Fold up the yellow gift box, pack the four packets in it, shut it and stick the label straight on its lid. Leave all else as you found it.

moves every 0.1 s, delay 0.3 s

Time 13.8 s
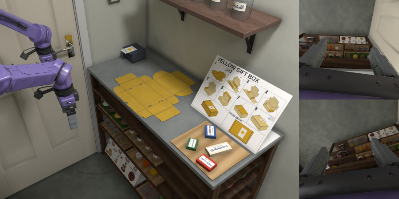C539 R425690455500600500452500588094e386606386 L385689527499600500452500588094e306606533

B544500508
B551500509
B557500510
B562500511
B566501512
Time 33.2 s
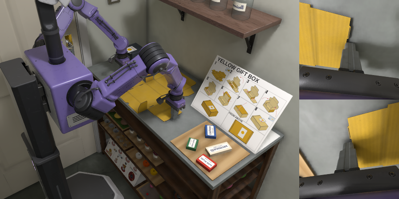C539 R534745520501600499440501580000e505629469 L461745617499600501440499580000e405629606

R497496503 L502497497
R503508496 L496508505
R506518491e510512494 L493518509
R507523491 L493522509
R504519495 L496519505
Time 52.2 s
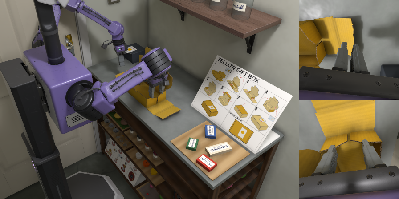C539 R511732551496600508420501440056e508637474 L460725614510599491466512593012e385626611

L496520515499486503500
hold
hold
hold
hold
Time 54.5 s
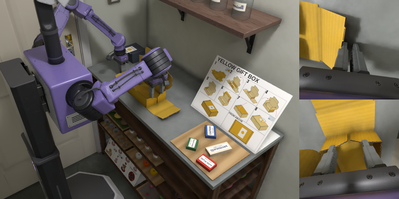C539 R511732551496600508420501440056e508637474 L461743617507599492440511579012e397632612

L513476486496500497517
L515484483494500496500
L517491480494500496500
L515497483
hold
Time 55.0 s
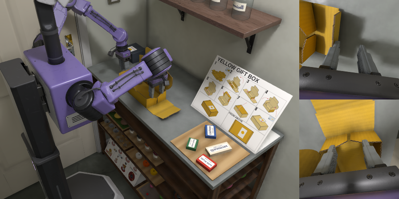C539 R511732551495600507420501440056e508637474 L465733611508599489440514579040e396628609

hold
hold
hold
hold
Le492510510
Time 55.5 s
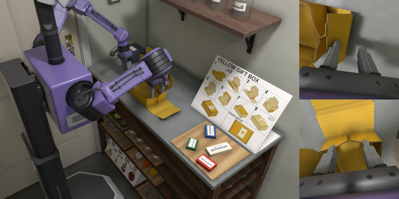C539 R511732551495600507420500440057e508637474 L469731606511598485441519578040e396628609

Le486519518
Le481527524
Le481531525
L506501497497500498500e484531522
L515501489493501495500e490527517
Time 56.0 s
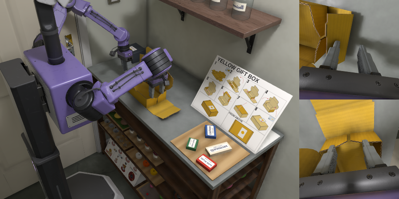C539 R511732551495600507420500440057e508637474 L469731605511598485441519578040e394630611

L522499481489501492500e496523512
L524498476488501491500
L523497474488500491500
L521499474491500493500
L521501475493500495500
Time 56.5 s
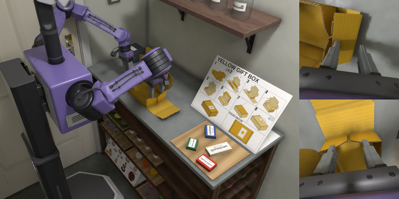C539 R511732551495600507420500440056e508637474 L473731602517596478443528577040e389641619

L521504474
L519506478500500500500
R502510500 L515508485506500503500
L511508494512500506500e528485483
L509508500517500507500e531480477
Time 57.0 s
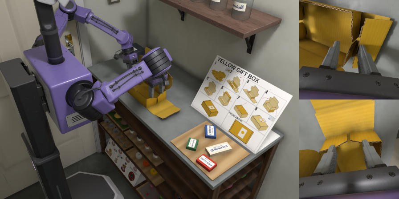C539 R511732551495600507420501440056e508637474 L481731591524592468446540574041e393644620

L509508504519499507500e532478473
L510507506520499506500e532477469
L510506507520498504500e529479469
L510505507518498501500
L508506507516498498500
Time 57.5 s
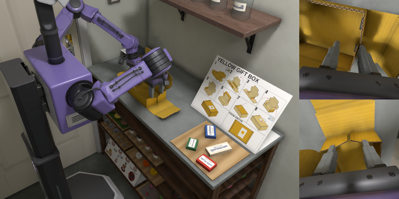C539 R511732551496600508420501440055e508637474 L485734589517598486443521579041e404638613

L507507505514499495500
L506509505514499492500
L507511505514499488500
L508512505514499484500e519478454
L508512505514500483500e523480442
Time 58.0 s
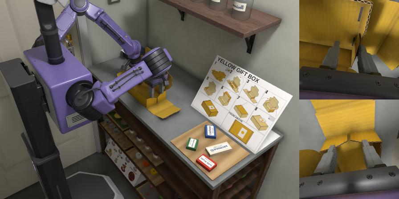C539 R511732551496600508420501440055e508637474 L488736591518598510441503581041e414631601

L506511506512500484485e523485441
L503508507510501487500e518492454
L501509508506501490476e512499475
L500510508504501494500
L501511505502500495500
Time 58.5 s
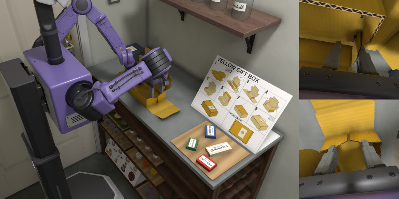C539 R511732551495600508420501440056e508637474 L490739593538588529440499580026e422622582

L502508505503500496500
L500503503503500495500
L499501501504500494500
L500502500505500493500
L501502500506500492500
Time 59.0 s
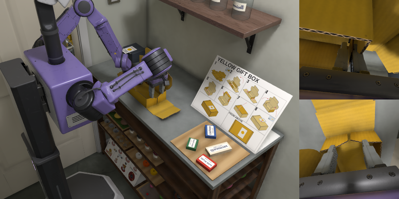C539 R511732551495600507420501440056e508637474 L489741595546582534440500580012e424623578

L502503500506500491500
L502507500505500493500e503515516
L502511500e503517517
L501516500e504518517
L501518500e503518517
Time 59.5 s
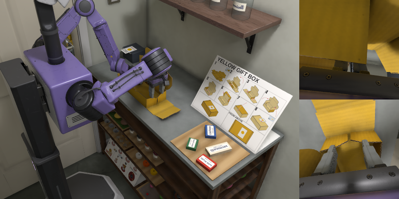C539 R511732551496600508420501440056e508637474 L489742595554574540440500580012e424626585

Le502517516
L500515500e499516517
L500508500e496511516
L500504500e495506512
Le498504507
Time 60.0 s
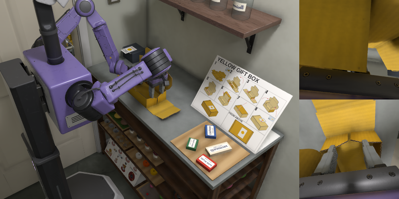C539 R511732551496600508420501440055e509637474 L489742595556572542441499581012e423629590

hold
hold
L501502500
L501500500500500500505
L500498500
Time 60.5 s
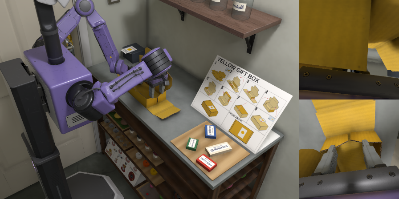C539 R511732551496600508420501440056e508637474 L489742595556572541441500580012e421630594

L500496500
L501496500
hold
L502500501
hold
hold
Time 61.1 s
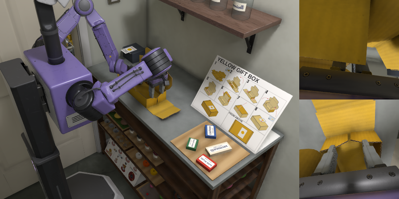C539 R511732551496600508420501440056e508637474 L489740595556572542441500580017e421629594

L501501501
hold
L501501501
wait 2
L501501501499500500497
L501501501499500500496
hold
L501502501500500500497
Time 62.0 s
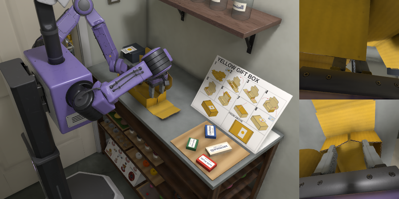C539 R511732551496600507420501440056e508637474 L489740595556572542441500580016e420629593

hold
L501502501500500500497
hold
L502501501
L502503501
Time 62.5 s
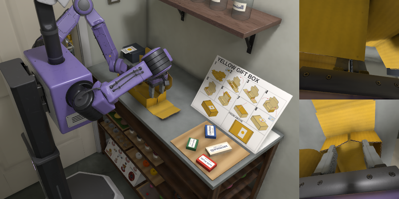C539 R511732551496600507420501440056e508637474 L489740595556572541441500580007e420629594

L502505501
L502509501500500500496
L502514501
L502518501
L502523501499500502509
L502525501
L501522501499500501509
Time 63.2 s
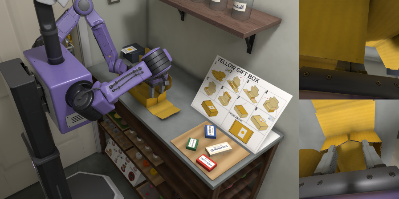C539 R511732551495600507420501440055e509637474 L489740595557571542440500580006e420630594

L501515500
L500506501
L500501500
hold
hold
